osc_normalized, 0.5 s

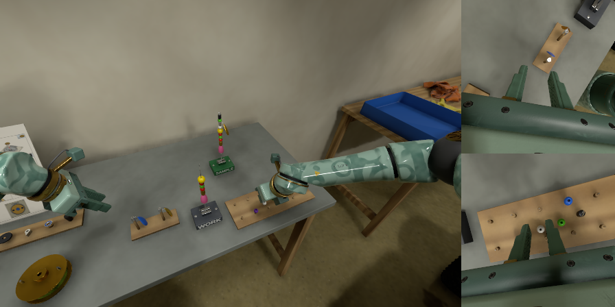R 508 -230 900, 44 8 -89, 16 -99 -1, 24. L 513 245 1006, 23 -40 -89, -86 -50 0, 35. Base. Camera 123 -19 1463, 73 -17 -66, -22 -97 0

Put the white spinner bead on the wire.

[0.002, -0.005, -0.185, -0.001, 0.001, -0.012, 0.56, 0.000, 0.000, 0.000, 0.000, 0.000, 0.000, 0.37, 0.000, 0.000, 0.000]
